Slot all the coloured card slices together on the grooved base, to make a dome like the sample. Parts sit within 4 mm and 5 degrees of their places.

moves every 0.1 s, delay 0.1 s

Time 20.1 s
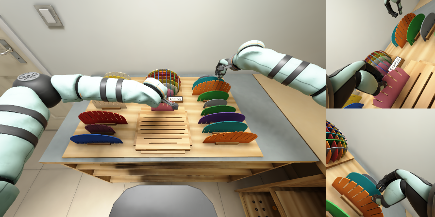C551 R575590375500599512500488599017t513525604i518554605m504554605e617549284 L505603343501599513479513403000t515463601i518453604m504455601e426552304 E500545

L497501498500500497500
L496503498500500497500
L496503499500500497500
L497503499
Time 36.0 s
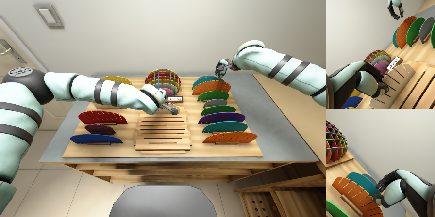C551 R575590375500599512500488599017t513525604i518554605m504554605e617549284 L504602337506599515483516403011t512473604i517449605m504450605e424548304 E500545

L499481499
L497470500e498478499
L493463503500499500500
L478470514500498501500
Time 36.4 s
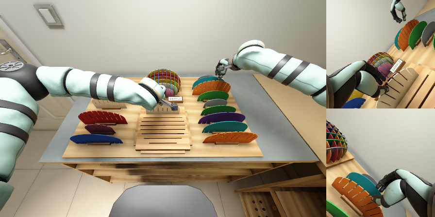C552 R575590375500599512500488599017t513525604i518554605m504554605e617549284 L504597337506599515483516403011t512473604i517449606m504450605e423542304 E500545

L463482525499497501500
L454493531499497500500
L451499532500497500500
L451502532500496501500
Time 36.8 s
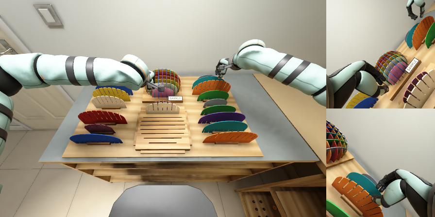C552 R574590374500599512500488599017t513525604i518554605m504554605e617549284 L490586347505599514487515402011t512473604i517449606m504450605e412537299 E500545

L452502532499495501500
L453502532499496501500
L453502533500496501500
L453502533500496501500
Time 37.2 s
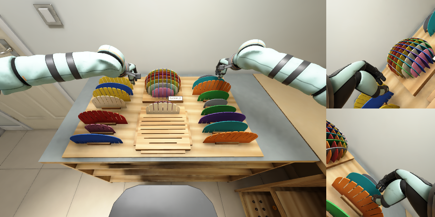C552 R575590374500599512500488599017t513525604i518554605m504554605e617549284 L471587360503599513492513401011t512473604i517449606m504450605e403539293 E500545

L453502532500496501500e495502496
L455502530500496501500
L459501527500497501500
L466501523501498501500
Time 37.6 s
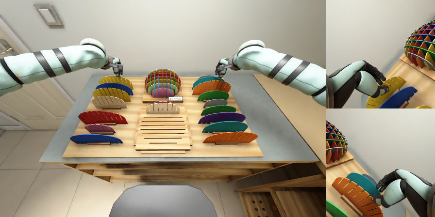C552 R575590375500599512500488599017t513525604i518554605m504554605e617549284 L448589377501599512498512401011t512473604i517449606m504450605e400541291 E500545

L473500518501498500500
L481500512
L488500508
L494499503
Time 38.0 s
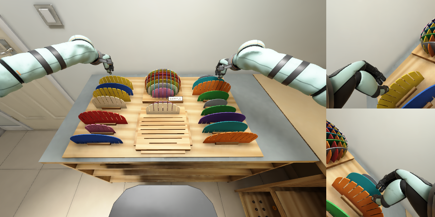C552 R575590374500599512500488599017t513525604i518554605m504554605e617549284 L436590386501599512501512401011t512473604i517449606m504450605e400543291 E500545

hold
hold
hold
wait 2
L501498499
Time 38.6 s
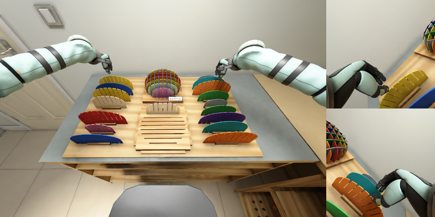C552 R575590375500599512500488599017t513525604i518554605m504554605e617549284 L434590387500599512501512401011t512473604i517449606m504450605e400543292 E500545

hold
L501498498
hold
hold
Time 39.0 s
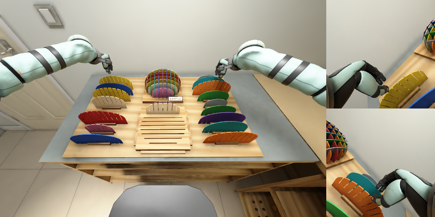C552 R575590374500599512500488599017t513525604i518554605m504554605e617549284 L435590387500599512501512401011t512473604i517449606m504450605e400543292 E500545

L500507499t501502500i500497500m500496500
L500516499
L500520500500501501500
L500520500
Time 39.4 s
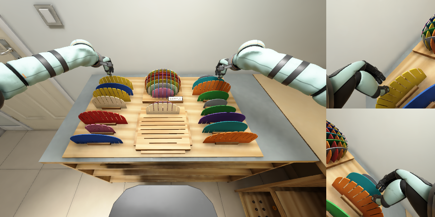C552 R575590375500599512500488599017t513525604i518554605m504554605e617549284 L435594387500599512501512401014t512474604i517447606m504447605e401545292 E500545

L500515499
L500508498
L499503498
hold
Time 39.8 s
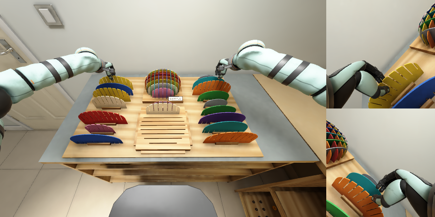C552 R575590374500599512500488599017t513525604i518554605m504554605e617549284 L435601387500599512500512401016t512475604i517446606m504446605e401549292 E500545

hold
hold
Lt501491499i501507498m500508497
Lt502485496i501508498
Lt502485495i500508497m500508496
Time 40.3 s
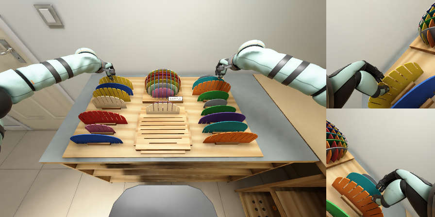C552 R575590374500599512500488599017t513525604i518554605m504554605e617549284 L434602387500599512500512401012t513473604i518448605m504448605e401549292 E500545

Lt503486495i499508497m500508496
Lt503486493i499508497m500507496
Lt502485492i499508497m501507496
Lt502485492
hold
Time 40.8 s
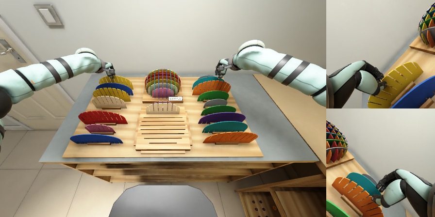C552 R575590374500599512500488599017t513525604i518554605m504554605e617549284 L434602387500599512500512401000t514463602i518454604m504454602e401549292 E500545

Li500508496
Lm499507496
hold
hold
L501488499
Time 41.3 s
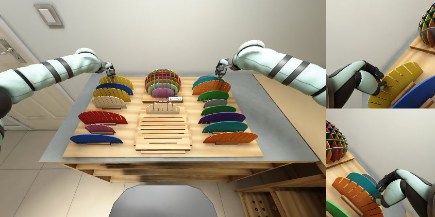C552 R575590374500599512500488599017t513525604i518554605m504554605e617549284 L434602387500599512500512401000t514463601i519454603m503454602e401549292 E500545

L501477499
L500465498
L500454498e501478500
L503445496e503474501
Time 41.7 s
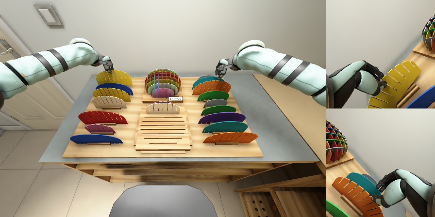C552 R575590374500599512500488599017t513525604i518554605m504554605e617549284 L435590387500599512500512401000t515463601i519453603m503455601e401545292 E500545

L508442492e503474499
L522451482500501499500e501475496
L534465471500502499500e500482497
L543481465500502499500e501487498
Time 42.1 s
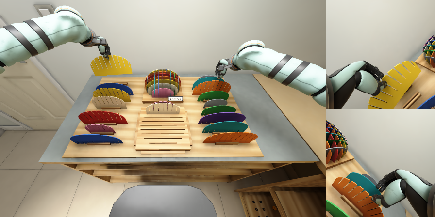C552 R575590374500599512500488599017t513525604i518554605m504554605e617549284 L441569382501599512499512401000t515463601i519453603m503455601e400533290 E500545

L548493462500502499500
L550499460500503499500
L549500459499503498500
L549500460499503498500
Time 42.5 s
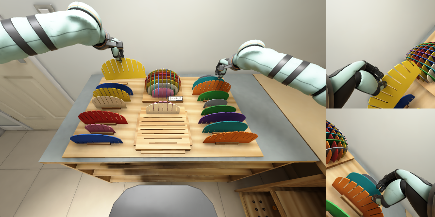C552 R575590374500599512500488599017t513525604i518554605m504554605e617549284 L462566365502599513495513401000t515463601i519453603m503455601e401528289 E500545

L550500460
L550499460500502499500
L549499460500503499500
L546499462500503499500
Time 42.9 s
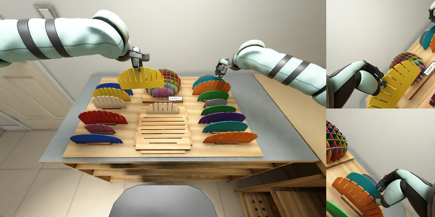C552 R575590375500599512500488599017t513525604i518554605m504554605e617549284 L484566348504599513492514401000t515463601i519453603m503455601e408524293 E500545

L543500464499502498500
L536503470
L528507477500501499500
L517510485
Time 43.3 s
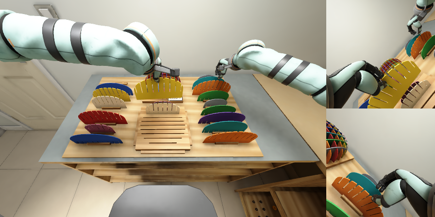C552 R575590375500599512500488599017t513525604i518554605m504554605e617549284 L501567334506599513490513401000t515463601i519453603m503455601e420519298 E500545

L506511492
L501507497
hold
hold
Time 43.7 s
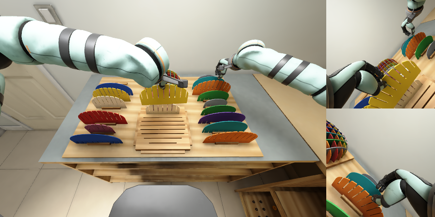C552 R575590375500599512500488599017t513525604i518554605m504554605e617549284 L505571332506599513490514401000t515463601i519453603m503455601e425520300 E500545

L499498498
R499500499 L499499498500500501500
R499506499 L498505499500501504500
R499512499 L498512499500503507500
R499517500 L499518498500502505500
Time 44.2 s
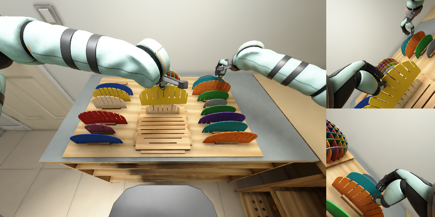C552 R574592375500599512500488599017t513525604i518554605m504554605e617550284 L504573332504599513489513402000t515463601i519453603m503455601e426520300 E500545

R499518500 L499523499
R498514499 L499528499
R498507499 L499532498
L499528498
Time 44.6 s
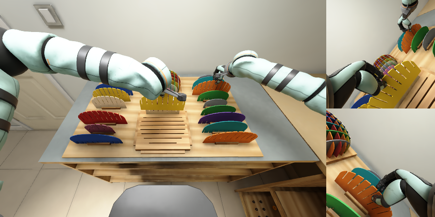C552 R574599375500599512500488599017t513525604i518554605m504554605e616554285 L504581332499599513486513402000t515463601i519453603m503455601e428526302 E500545

R499499498 L499521498
L499512499
L499506499
R499498499
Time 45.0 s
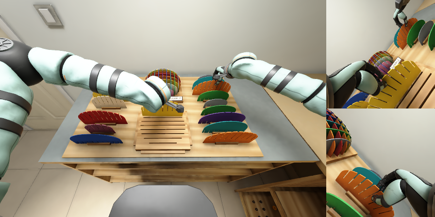C552 R574600375500599512500488599017t513525604i518554605m504554605e616554284 L504593331499599513486513402000t515463601i519453603m503455601e429533304 E500545

hold
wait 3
L498499499
R498498499
hold
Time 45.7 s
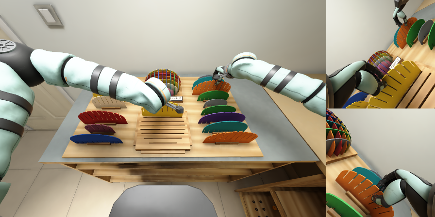C552 R574600375500599512500488599017t513525604i518554605m504554605e616554285 L504594331499599513486513402000t515463601i519453603m503455601e429533304 E500545

hold
L499498499
hold
Rt500507500i500492498m500492497
Rt502514496i500492497
Rt502514496i500492497m500492496
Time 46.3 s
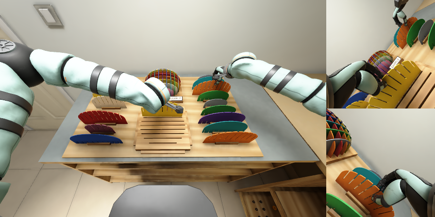C552 R574600375500599512500488599014t513526604i518552605m504552604e616554285 L504594331499599513486513402000t515463601i519453603m503455601e429533304 E500545

Rt502514495i500492497m500493496
Rt502513495i500492497m501493496
Rt502514493i500492496m501493496
hold
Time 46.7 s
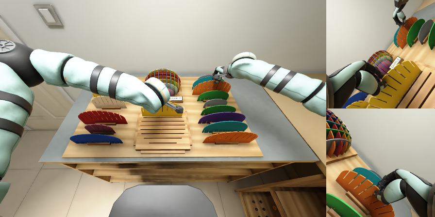C552 R574600375500599512500488599000t514535602i518545602m503546601e616554285 L504594331499599513486513402000t515463601i519453603m503455601e429533304 E500545

hold
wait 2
L499499498
L500502498501500500500
L500503498
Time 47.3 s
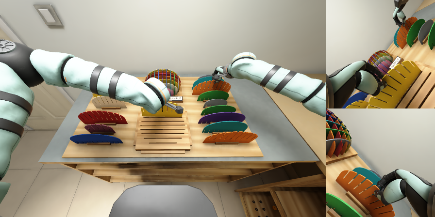C552 R574600375500599512500488599000t515536602i519545602m504545601e616554285 L504594331499599513486513402000t515463601i519453603m503455601e429533304 E500545

L500502498
L499501499
L499501500
L499501500
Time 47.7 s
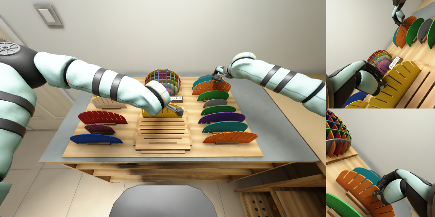C552 R574600375500599512500488599000t515536602i519545602m504545601e616554285 L504596331499599513486513402000t515463601i519453603m503455601e429535304 E500545

L500501499
L501500499
L501500499
L499500498
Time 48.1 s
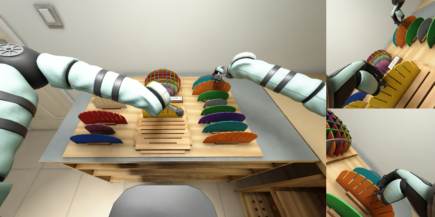C552 R574600375500599512500488599000t515536602i519545602m504545601e616554285 L505597332499599514486513402000t515463601i519453603m503455601e430535305 E500545

L498501498500500499500
L497502499500500498500
L496503499500500497500
L497503499
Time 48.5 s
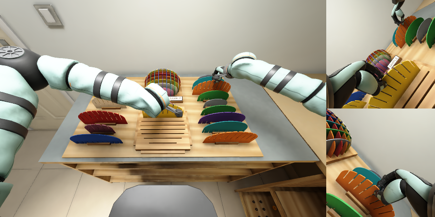C552 R574600375500599512500488599000t515536602i519545602m504545601e616554285 L504598331501599513487513402000t515463601i519453603m503455601e429536305 E500545

L498503499
L499502499
hold
hold
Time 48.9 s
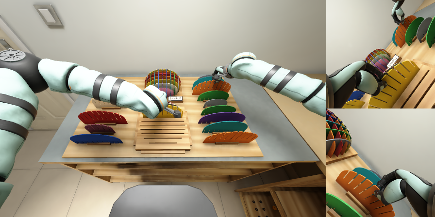C552 R574600375500599512500488599000t515536602i519545602m504545601e616554285 L504600332502599513487514402000t515463601i519453603m503455601e428538305 E500545

hold
Lt499506500i500496500m500495501
Lt499505499i499496500m500495500
Lt499505499i499496500
Lt499504500i500496499m500495501
Lt499503502i500498501m500499502
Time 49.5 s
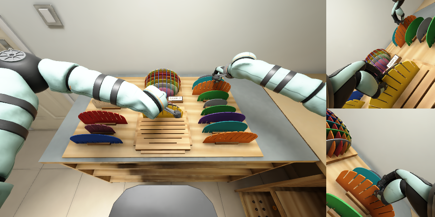C552 R574600375500599512500488599000t515536602i519545602m504545601e616554285 L504600332502599513487514402005t514467600i518450603m503450601e428538305 E500545

Lt499500502i500502501m500502501
Lt499500502i499504500m500503501
Lt499502502i499502500m500502501
Lt499504502i500500501
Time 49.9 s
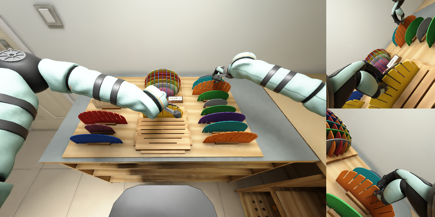C552 R574600375500599512500488599000t515536602i519545602m504545601e616554285 L504600332502599513487514402007t513469603i518450604m503450603e428538305 E500545

Lm500499502
Li500499501
hold
hold
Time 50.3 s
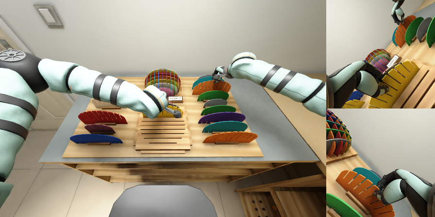C552 R574600375500599512500488599000t515536602i519545602m504545601e616554285 L504600332502599513487514402011t512473604i518449605m503450605e428538305 E500545

R499489498 L499489498e500490499
R499478498 L498478498
R500466499 L491467498500499500500
R499456499 L480464497
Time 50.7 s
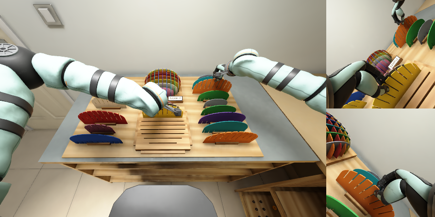C552 R574596375500599512500488599000t515536602i519545602m504545601e617552284 L504596331502599513487514402011t512473605i518449605m503450606e427534304 E500545

R496447497e497475503 L461476495500498500500
R492443494500499500500e496473503 L444492493500496500500
R479450486e495477503 L437501492499496500500
R466462476500498501500e495482503 L436504493499496500500
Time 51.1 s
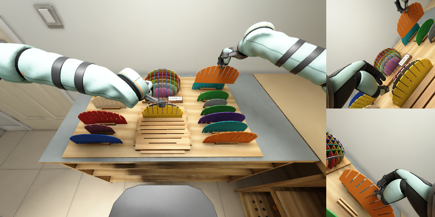C552 R573575374500599512499488599000t515536602i520545602m504545601e616542285 L488586330502599514490514401011t512473605i518449605m503450606e411527297 E500545

R458479469500498501500e495488503 L436504493499496501500
R453492466500498501500e492492506 L437504492499495501500
R451497465500497501500 L440503493500496501500
R451499464500497501500 L444503493500497501500
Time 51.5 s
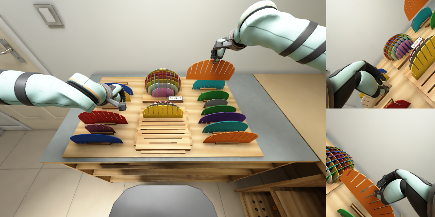C552 R559565364499599513497487599000t515536602i520545602m504545601e615535286 L464588327502599513495513401011t512473605i518449605m503450606e389528278 E500545

R451500464500497501500 L453502494499497501500
R452499465500497502500 L462502496
R452499465500497502500 L473501497
R452499465500497501500 L483500497500499500500
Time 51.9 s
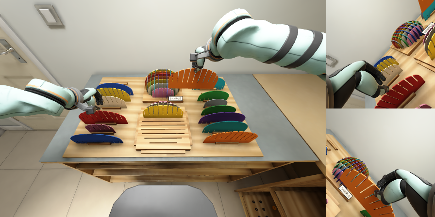C551 R534565347496599513493486599000t515536602i520545602m504545601e608533292 L439590325500599512500512401011t512473605i518449605m503450606e378528259 E500545

R455499466 L492499498
R458499468500498501500
R465500473
R473502479499499501500
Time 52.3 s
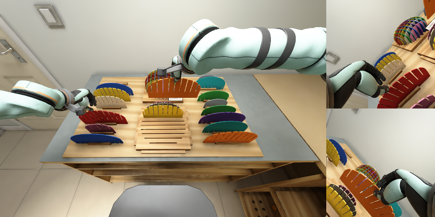C551 R514565333495599514489486598000t515536602i520545602m504545601e594527299 L434590325500599512501512401011t512473605i518449605m503450606e377528254 E500545

R483505486
R492507492
R498504496
hold
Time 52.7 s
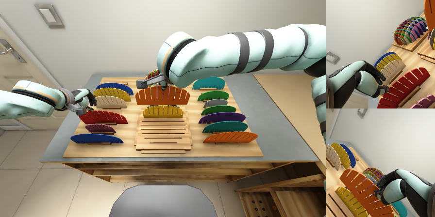C551 R505568326494599513489486598000t515536602i520545602m504545601e586525301 L435590325500599512501512401011t512473605i518449605m503450606e377528254 E500545

hold
hold
hold
R501499499
R502500499
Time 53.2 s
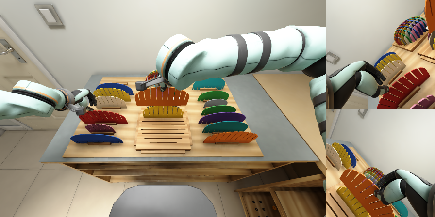C551 R505568326494599513489487598000t515536602i520545602m504545601e585525301 L435590325500599512501512401011t512473605i518449605m503450606e377528254 E500545

R503500499 L503499499
hold
hold
L501498499
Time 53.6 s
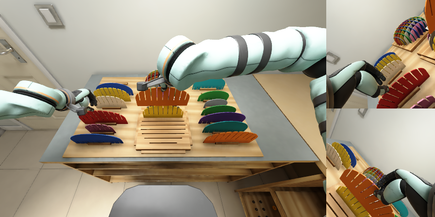C551 R505569326494599513489487598000t515536602i520545602m504545601e586526301 L435590324500599512501512401011t512473605i518449605m503450606e377528254 E500545

hold
R500501499498501499500 L501501499t501502500i500498500m500497500
R499508501493502495500 L501508499
R498515502492503494500 L501514500i500498500
R499521501495502497500 L500517500
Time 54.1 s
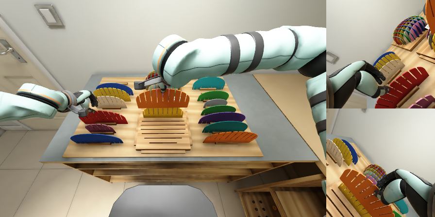C551 R505572327499600506490494599000t515536602i520545602m504545601e583526302 L435593325500599512501512401015t513475605i518447605m503447606e377529255 E500545

R501527500 L500515499500501501500
R502533499 L502510499
R501533498 L502505499
R501528498501500500500
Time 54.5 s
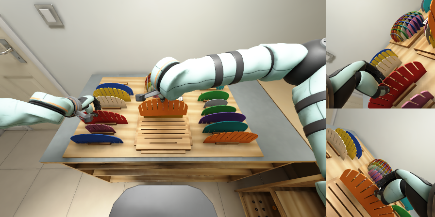C551 R505585327501600503491497600000t515536602i520545602m504545601e581532304 L435600325500599512500512401016t513475605i518447605m503447606e377531257 E500545

R501519498
R501510499
R501504499
hold
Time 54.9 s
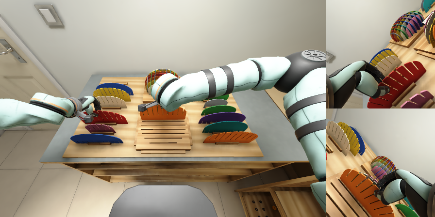C551 R505593327501600504491496600000t515536602i520545602m504545601e581539305 L435600325500599512500512401016t513475605i518447605m503447606e377532258 E500545

hold
hold
hold
hold
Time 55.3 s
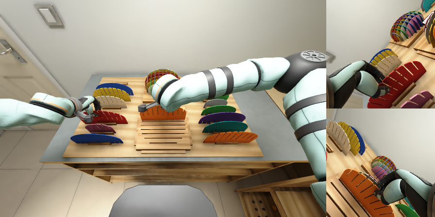C551 R505593327501600504491496600000t515536602i520545602m504545601e581539305 L435600325500599512500512401016t513475605i518447605m503447606e377532258 E500545

hold
R501497499
hold
hold
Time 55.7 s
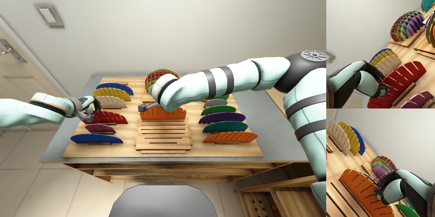C551 R505593327501600504491496600000t515536602i520545602m504545601e581539305 L435600325500599512500512401016t513475605i518447605m503447606e377532258 E500545

hold
Lt500492499i500506499m501508497
Lt502485495i500508497
Lt502485495i500508497m500508496
Lt502487495i500508497m500508496
Lt502488495i500508497m500508496
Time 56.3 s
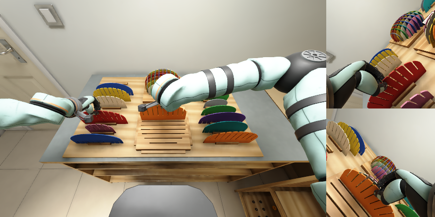C551 R505593327501600504491496600000t515536602i520545602m504545601e581539305 L435600325500599512500512401000t514465602i518453603m504453603e377532258 E500545

Lt502487494m501507496
Li499508496
hold
hold
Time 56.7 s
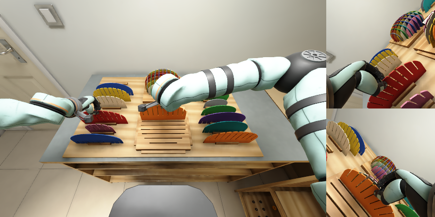C551 R505593327501600504491496600000t515536602i520545602m504545601e581539305 L435600325500599512500512401000t514464602i518455603m504455602e377532258 E500545

R501500498
R501502498499500500500
R502503498
R502503498
R501502499
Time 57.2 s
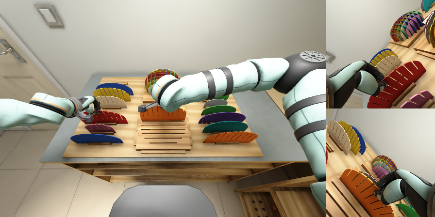C551 R505594326501600503491497600000t515536602i520545602m504545601e581539305 L435600325500599512500512401000t514464602i518455603m505455602e377532258 E500545

R501501500
R501501500
R500501500
R500501499
